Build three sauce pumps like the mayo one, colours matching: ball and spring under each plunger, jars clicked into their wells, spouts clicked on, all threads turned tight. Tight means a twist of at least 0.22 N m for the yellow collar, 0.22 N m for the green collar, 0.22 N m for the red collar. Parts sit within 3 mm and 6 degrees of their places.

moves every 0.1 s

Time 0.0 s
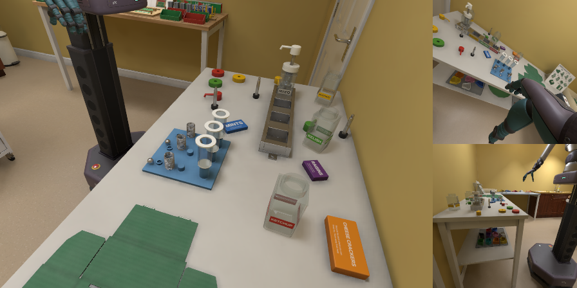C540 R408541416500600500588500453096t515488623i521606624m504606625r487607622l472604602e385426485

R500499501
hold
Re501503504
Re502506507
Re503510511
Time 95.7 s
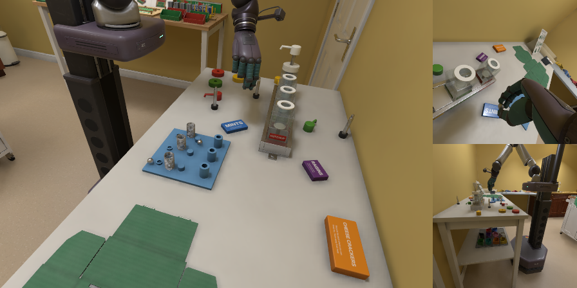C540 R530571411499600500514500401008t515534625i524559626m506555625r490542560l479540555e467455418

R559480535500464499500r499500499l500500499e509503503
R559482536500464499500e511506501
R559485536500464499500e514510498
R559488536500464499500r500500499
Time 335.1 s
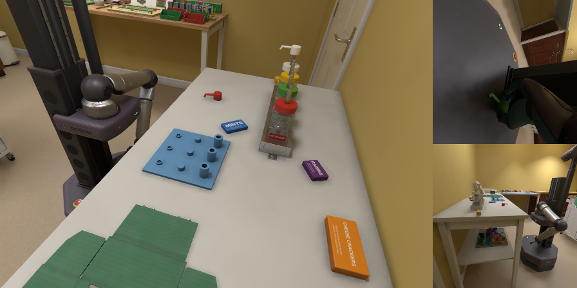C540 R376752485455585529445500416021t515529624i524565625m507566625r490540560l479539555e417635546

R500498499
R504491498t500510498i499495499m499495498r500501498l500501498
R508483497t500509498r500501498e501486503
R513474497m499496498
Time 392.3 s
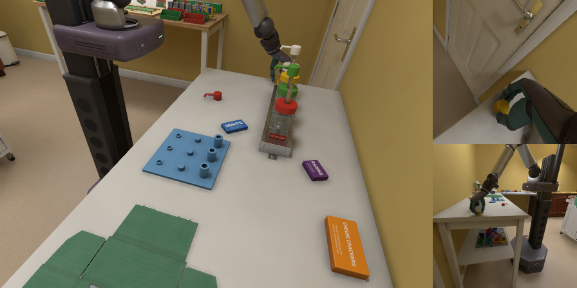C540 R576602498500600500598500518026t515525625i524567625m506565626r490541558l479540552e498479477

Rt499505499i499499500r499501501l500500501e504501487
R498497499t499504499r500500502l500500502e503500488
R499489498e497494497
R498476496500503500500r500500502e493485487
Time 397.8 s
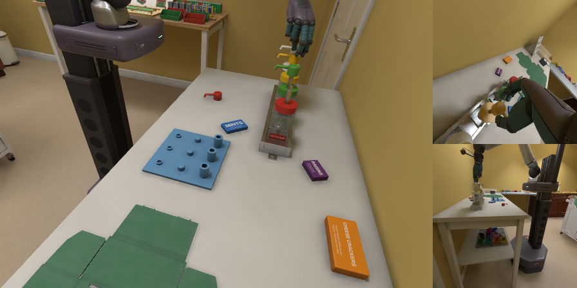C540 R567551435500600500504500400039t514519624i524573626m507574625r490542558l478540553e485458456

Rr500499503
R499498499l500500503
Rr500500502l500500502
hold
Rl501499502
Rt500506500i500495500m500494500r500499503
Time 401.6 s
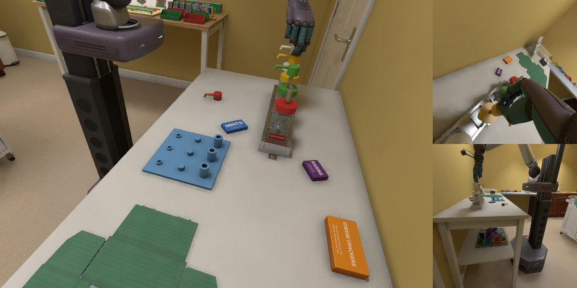C540 R567552435501600500504500400000t515545621i523553624m506552623r491540560l479540555e485458456

R498485499t500492503i501504501m501505502r500500505l500499504
Ri501504501l500499505
R498495499
R499498500
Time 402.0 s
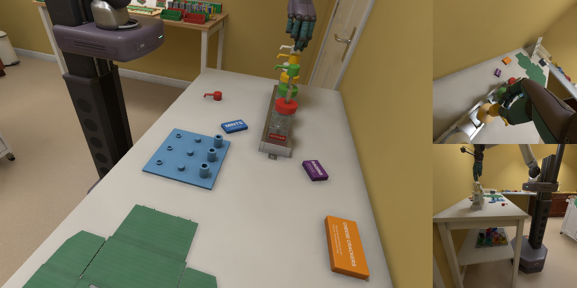C540 R567549435500600500504500400004t515538624i524556625m507556625r491540565l479539559e484457456

Rr499500501l500500501
hold
Rt500494500i500506500m500506500
R498499499t500482500i500518500m500518500
R498497499500499500500t500480500i500520500m500519500
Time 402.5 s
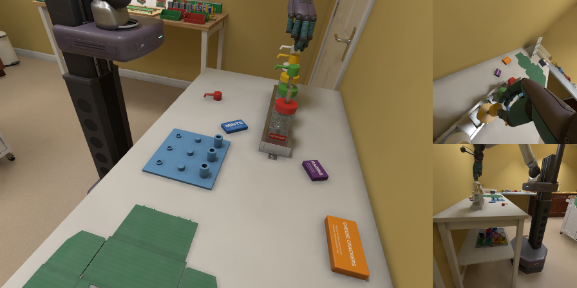C540 R567548435500600500504500400017t515531624i524563625m507563625r490540566l478539560e484457456

R497490500500497500500m500514500
R493485501500492500500
R483486504500478500500t500498500
R472492508500463500500
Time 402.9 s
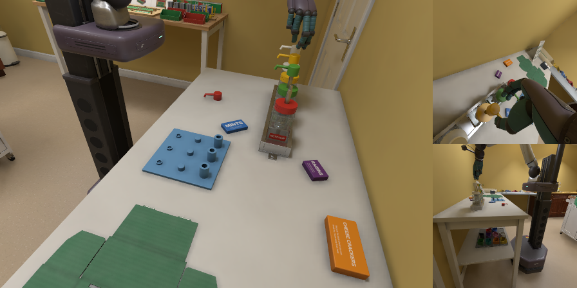C540 R566545435500600500513500401046t515516624i524577625m507577625r490540566l478539560e479454455

R463498511500450500500
R458503513500443500500
R456506514500440500500
R456507514500440500500
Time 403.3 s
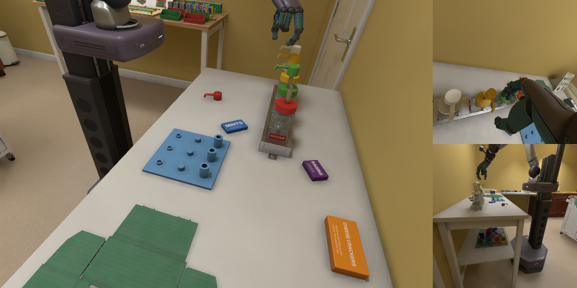C540 R555545438500600500559500420046t515516624i524577625m507577625r490540566l478539560e461443452

R460509513500446500500
R465510511501453500500
R470512509501459500500
R473517508501462499500
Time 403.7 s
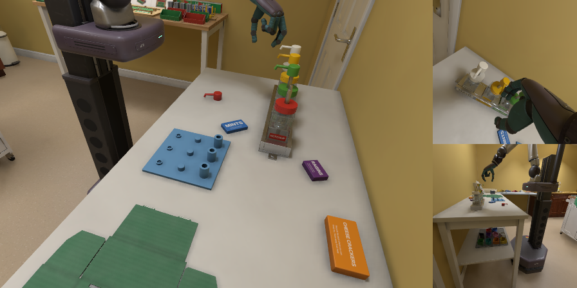C540 R541549442499600500596501472046t515516624i524577625m507577625r490540566l478539560e448439446

R474523507500463499500
R473528507500463499500e493514436
R471533508500459499500e494526417
R467539510501453500500e492543398
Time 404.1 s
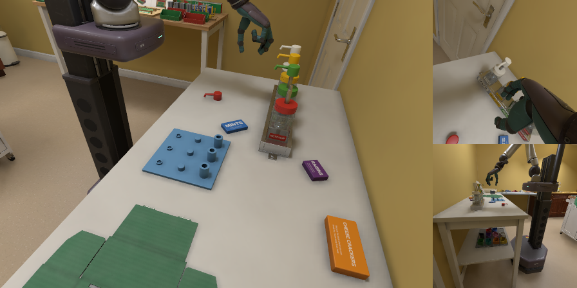C540 R534556444499600499600501508046t515516624i524577625m507577625r490540566l478539560e446442428

R463544511501447499500e489564385
R461547512502443499500e487583385
R460548513502442498500e489594398
R460548513501443498500e494597418
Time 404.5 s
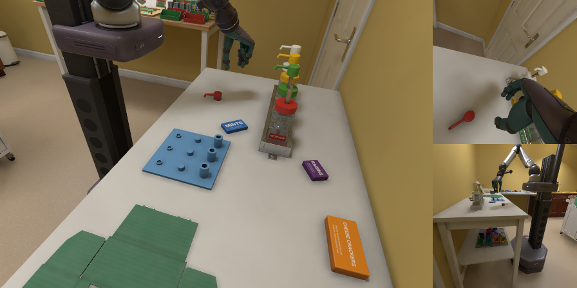C540 R522571447498600499579502561046t515516624i524577625m507577625r490540566l478539560e445465393

R464546512501448499500e501588441
R472543510500460499500e508569463
R482538507500474500500
R490528504
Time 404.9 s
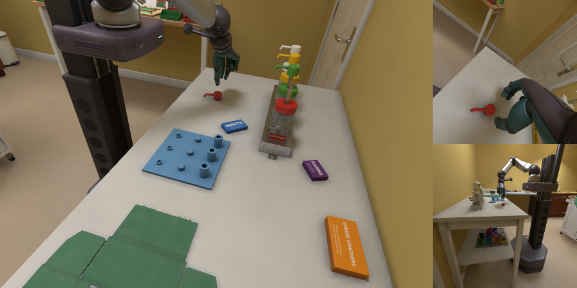C540 R511587450500600500533500594046t515516624i524577625m507577625r490540566l478539560e446489377

R495519502
R497510501500498500500
hold
hold
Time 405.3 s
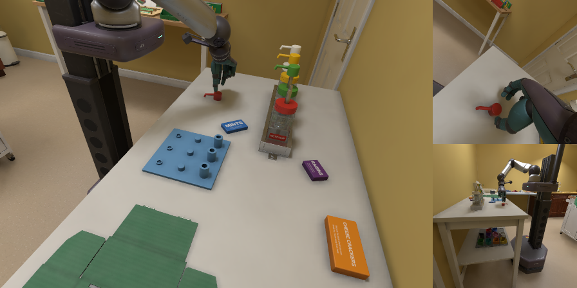C540 R510592451500600500529500596046t515516624i524577625m507577625r490540566l478539560e448493376

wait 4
R500500501
hold
hold
hold
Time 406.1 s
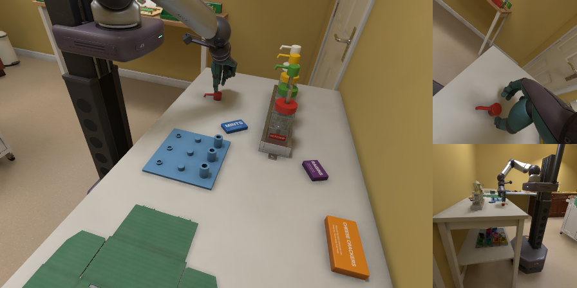C540 R510592451500600500528500596046t515516624i524577625m507577625r490540566l478539560e449493376

R499506501
R499513501
R500520501
R500523501
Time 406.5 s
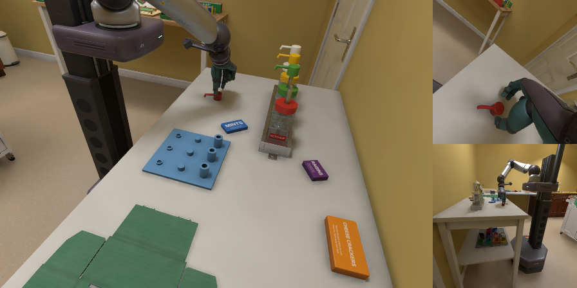C540 R510597451500600500528500596046t515516624i524577625m507577625r490540566l478539560e450495376

R499521501
R499515500
hold
R499503500
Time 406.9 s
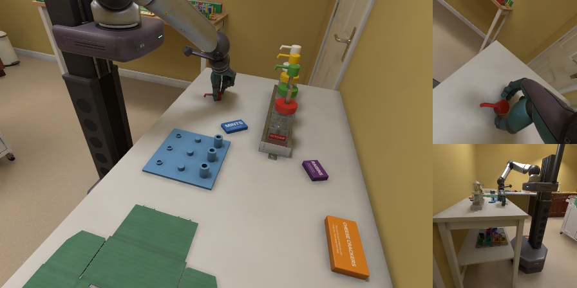C540 R510602451500600500528500596046t515516624i524577625m507577625r490540566l478539560e453498375

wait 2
R499500501
hold
Rt500506500i500495500m500495500
hold
Rt500506500i500495500m500495500
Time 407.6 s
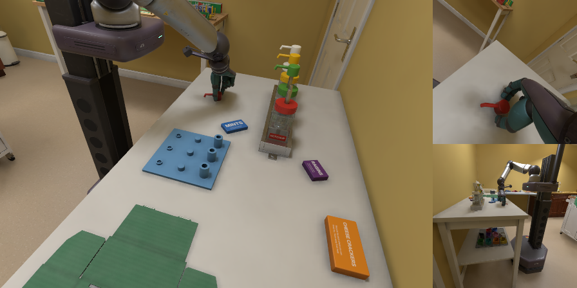C540 R510602451500600500528500596039t515520625i524574625m507574625r490540566l478539560e453498376

Rt500505500i500496500m500495500
Rt500504500i500496500m500495500
Rt500504500i500496500m500495500
Rt500505500i500496500m500495500
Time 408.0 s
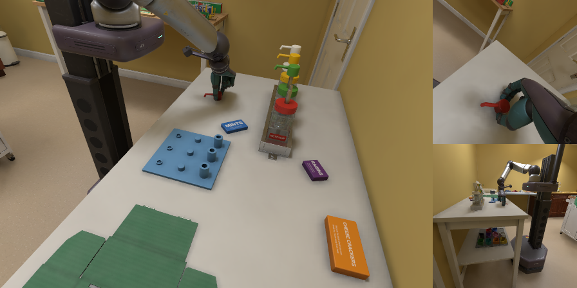C540 R510602451500600500528500596029t515525625i524569625m507568625r490540566l478539560e453498376

Rt500500499i500496500m499500500
Ri500498500m500501500
Rt500506499m500498499
Rt501512498i499498499m500495499r500501498l501501498
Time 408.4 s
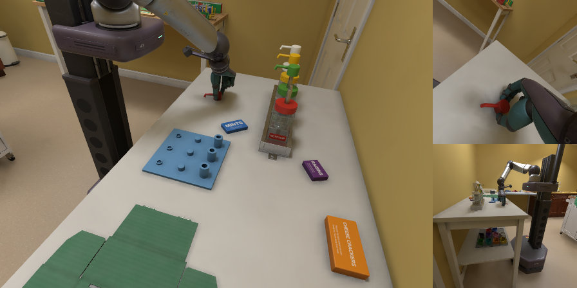C540 R510602451500600500528500596028t515525624i524567625m506568625r490540566l478539560e453498376

Rt501509499m500496499r500500497
Rt501506499l501500497
Rt501506499i500496499r500500497l500500498
Rt501508498m500495498r500500497l500500498
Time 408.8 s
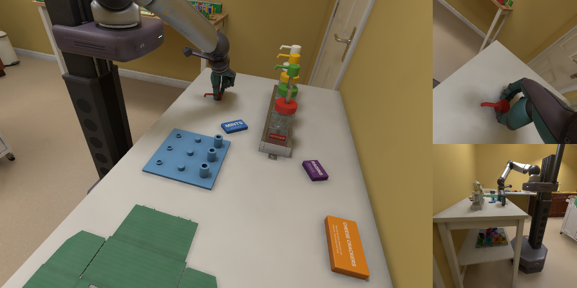C540 R510602451500600500528500596026t515526624i524568625m506567625r490540562l479539556e453498376

Rl501501498
Rr500500497l501501498
Rt500508498l500501498
R499498500m500496499r500501497l500500498
R500490499t500506499i499498500m500497499l500501498
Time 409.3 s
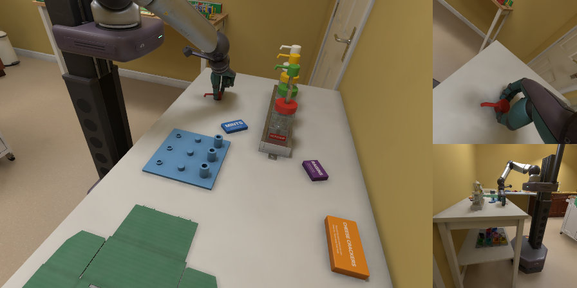C540 R510602451500600500528500596026t515527624i524567625m507567625r490541558l478540553e453498376

R502480496500501500500t500505499r500502499
R508467487500503500500t500504499m500498499r500501501l500500501
R514457477500504500500
R520450466500506500500r500500502
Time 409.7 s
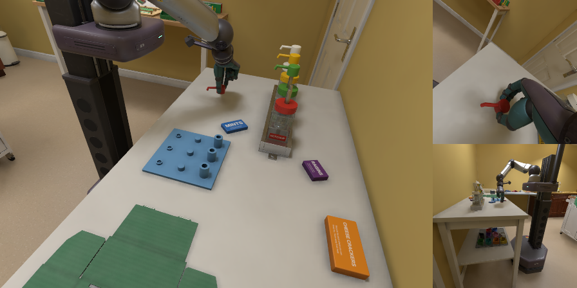C540 R513591446500600500531500595027t515526624i523568626m507567625r490542559l478541553e448494376

R524447460500506500500l501499501
R526446457500507500500t500504500r500500502l501499501
R527446457500507500500l501500501
R527446457500507500500r500499501l500500501e486489503
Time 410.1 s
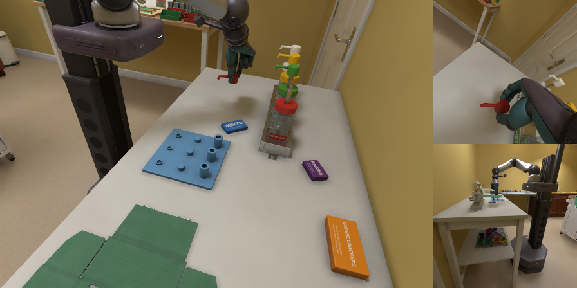C540 R522574433500600500539500592027t515526625i523568626m507567625r490542561l479540555e440488376

R526446457500507500500t500504499i500499499m500498500l500500501
R526446456500508500500r500499501
R527447455500508500500
R528450454500508500500t500503499
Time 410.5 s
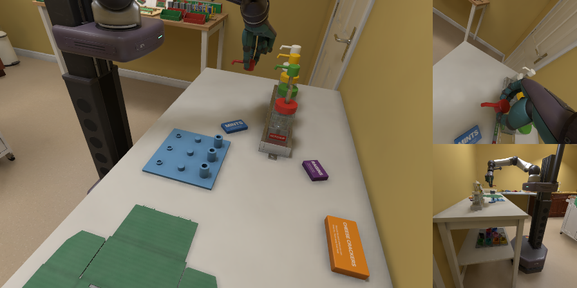C540 R532557419500600500546500589027t515526624i524568625m507568626r490541562l479540556e438485377

R530455451500508500500
R532463447500509500500
R535471444500509500500
R536477442500510500500
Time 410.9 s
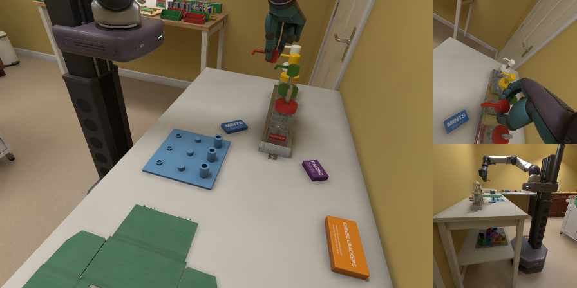C540 R543545402500600501555500584027t515526624i524568625m507567625r490541562l479540556e443484379

R535483444500510500500
R528494454499508500500e527516499
R519505468499505500500e520516498
R510512482499503500500
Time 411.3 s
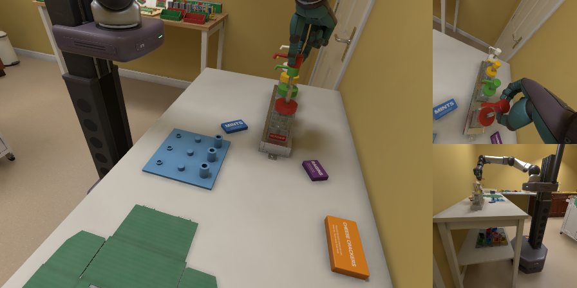C540 R552543388500600501561500579027t515526624i524568625m507567625r490541562l479540556e452488379

R504513492
hold
hold
R499501501
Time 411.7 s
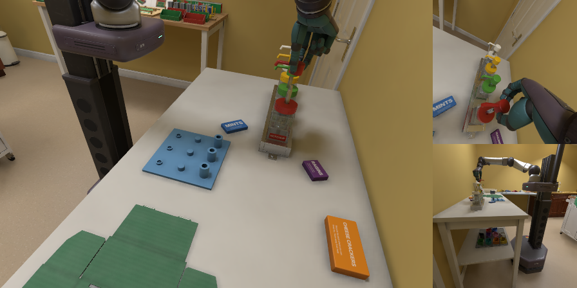C540 R554547386499600500562500578027t515526624i524568625m507567625r490541562l479540556e453490379

hold
hold
hold
R499508501500502499500t501507499i500497500m499496499l500500501
R499515501500503499500t501512497i499494499m499494497r500501499l500500499
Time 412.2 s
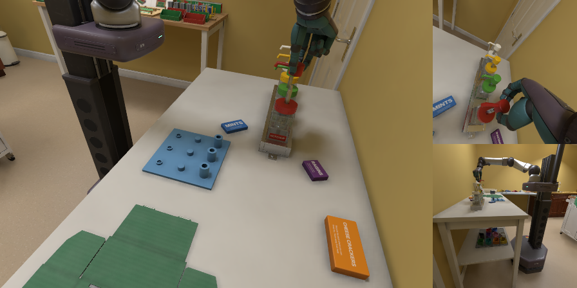C540 R554548386500600500563500578026t515526624i524568625m506567625r490541562l478540556e453490378

R499519500500503500500t502515497i499493499m500492497r500501497l500501498
R499517500500502500500l501501498
R499512501r500500497l501501498
R499509501t501514496r500501497l500501498
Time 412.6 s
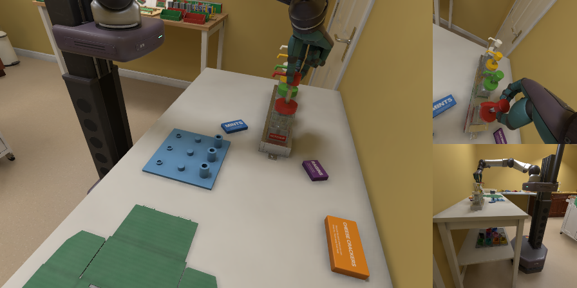C540 R554553386500600500565500576025t516527624i524567625m507567625r490541558l479541553e452492377

R499506501
R499505501
hold
hold
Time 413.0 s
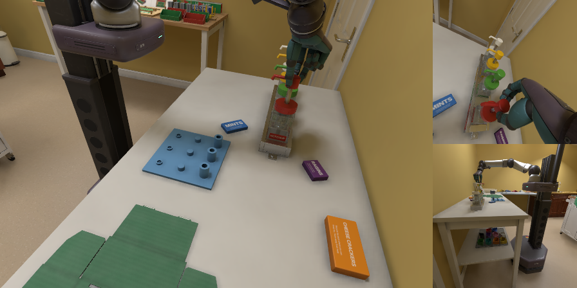C540 R554555386500600500565500576025t516527624i524567625m507567625r490542557l478542552e452493377

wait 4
R499499502
Rt500513496i499493498r499501499l500500499
hold
hold
hold
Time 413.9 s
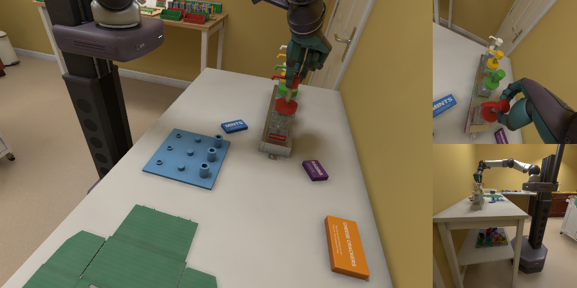C540 R554555386500600500565500576025t515527624i524567625m507567625r490543556l478542551e452493377

R499502501
R499505501
R499506501
hold
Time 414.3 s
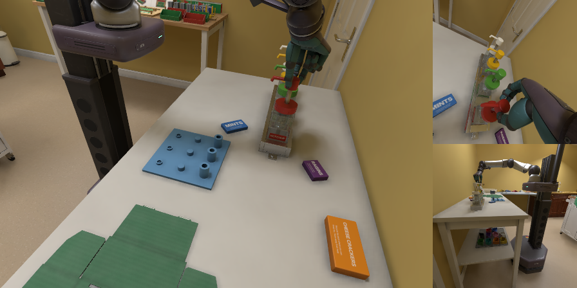C540 R554557386500600500565500576025t515527624i524567625m507567625r490543556l478542551e452493377

hold
hold
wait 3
R500500501
hold
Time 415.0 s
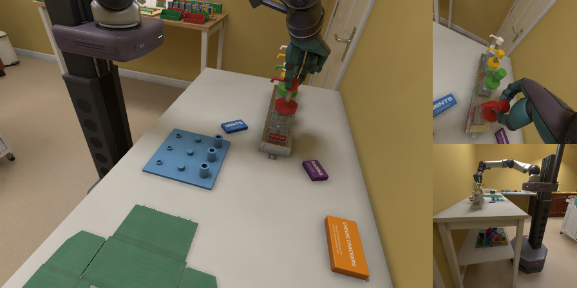C540 R554557386500600500565500576025t515527624i524567625m507566625r490543556l478542551e452493377

hold
hold
Rt501510498i499495499m499495498
R499498501t500503500i500498500m500498500
R499493501t500499500i500501500m500501500
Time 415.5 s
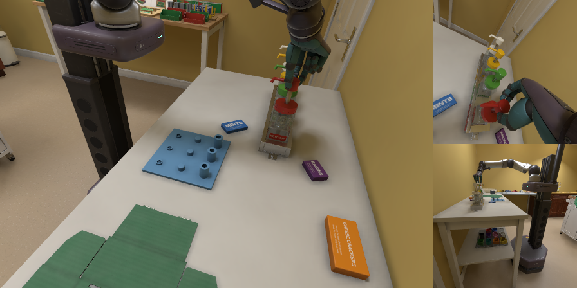C540 R554557386500600500565500576026t515526624i524567625m506566625r490543556l478542551e452494377

R499488501t500497500i500503500m501504500
R499483501t500496500i500505500m500505500
R498481502t500495500i500506500m500506500r500498503l501498502
R499486502i500504500r500499503l501498503
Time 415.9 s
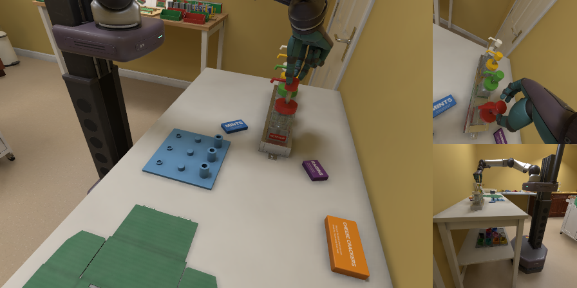C540 R554553386500600500565500576035t515522624i524572625m507572625r490543556l478541551e452491378

Rr500498507l501498505
Rr500500504
R499498501r500499503
Rr500500502l500500502
Rr500500502
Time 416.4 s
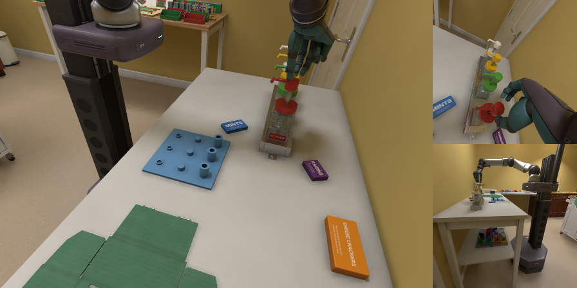C540 R554551387500600500565500576039t515520624i524574625m506574625r490541563l478539557e452490378

Rr500500502l500500502
Rt500506500i500494500m500494500r500499503l501500502
Rt500512500i500488500m500488500r500499502
Rt500512500i500488500m500488500
Rt500511500i500489500m500488500
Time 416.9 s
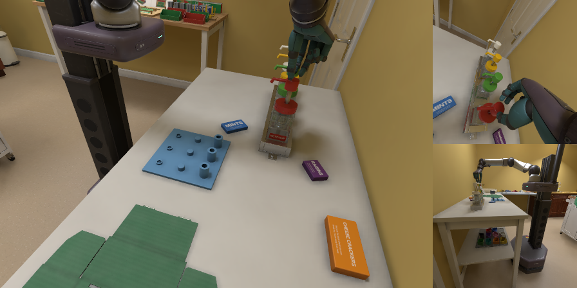C540 R554551387500600500565500576019t515529624i524564625m507564625r490540566l479539559e452490378

Rt500503500i500495500m500495500
Rt500504500i500496500m500496500
Rt501503499i499497499m500498499
Rt502516494i498492497m499492496r500500498l500500498
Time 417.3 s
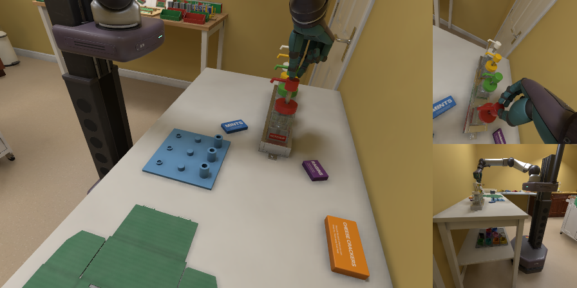C540 R554551387500600500565500576007t515535624i524557625m507557625r490540566l479539559e452490378

R499500501t501506498i499497499m500497499r500500499l500500499
R499502501t501515494i499493497m499493497r500501498l500500498
R499505501t502515494i499492497m500494497r500500497l501500497
R499507500t503524488i498487495m499489494r500500497
